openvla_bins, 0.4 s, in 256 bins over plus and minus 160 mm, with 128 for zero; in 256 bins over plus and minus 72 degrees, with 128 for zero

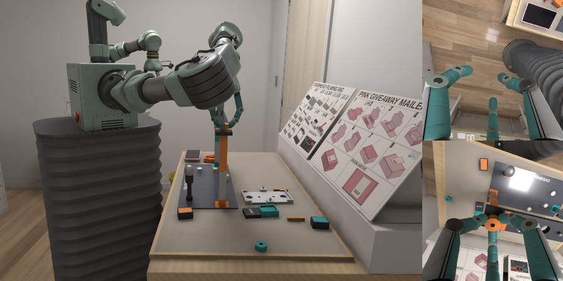R 37 -50 880, -1 97 25, 26 -24 94, 23, tips 0 -19 146, 17 10 146, -17 10 146. L -291 -263 1514, -1 97 25, 69 19 -70, 61, tips 0 19 149, 43 -24 146, -42 -23 147. Base. Camera 455, 1 -97 -25

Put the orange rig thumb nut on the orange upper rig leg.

128 128 128 128 128 128 15 128 128 128 128 127 128 128 128 128 128 128 128 128 128 128 109 128 128 128 128 128 128 128 128 128 128 128 128
